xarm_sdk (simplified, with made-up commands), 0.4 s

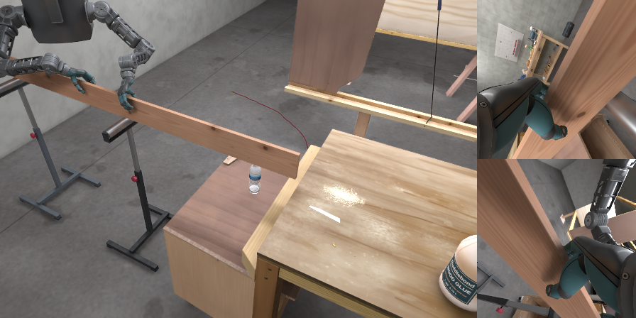R 457 125 1095, 33 37 -87, -74 67 0, 42, tips 15 18 124, 21 75 125, 4 75 125, -13 76 122. L 682 361 1093, 35 37 -86, -74 68 0, 42, tips 15 -18 124, 21 -75 125, 4 -75 125, -13 -76 121. Base. Camera 2392 485 2079, -75 19 -63, 24 97 2
right.set_servo_cartesian([457.4, 125.1, 1095.4, -180.0, 29.9, -132.1])
right.set_gripper_position(375)
right.move_thumb(15.1, 18.1, 124.3)
right.move_index(21.2, 75.4, 125.5)
right.move_middle(4.3, 75.5, 125.1)
right.move_ring(-12.5, 76.0, 121.5)
left.set_servo_cartesian([682.3, 361.5, 1093.4, -179.9, 30.8, -132.6])
left.set_gripper_position(372)
left.move_thumb(15.3, -18.0, 124.4)
left.move_index(21.1, -74.9, 125.1)
left.move_middle(3.8, -74.9, 125.3)
left.move_ring(-12.7, -75.9, 121.3)
base.move(0.0, 0.0, 0.0)

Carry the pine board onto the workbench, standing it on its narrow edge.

right.set_servo_cartesian([457.5, 125.1, 1095.5, -180.0, 29.9, -132.1])
right.set_gripper_position(112)
right.move_thumb(15.1, 34.6, 124.4)
right.move_index(21.3, 60.6, 125.7)
right.move_middle(4.3, 59.0, 125.3)
right.move_ring(-12.6, 60.7, 121.7)
left.set_servo_cartesian([682.4, 361.5, 1094.3, -179.9, 30.8, -132.6])
left.set_gripper_position(112)
left.move_thumb(15.3, -34.4, 124.5)
left.move_index(21.1, -58.6, 125.3)
left.move_middle(3.8, -60.6, 125.5)
left.move_ring(-12.7, -59.4, 121.4)
base.move(0.2, 0.1, 0.0)
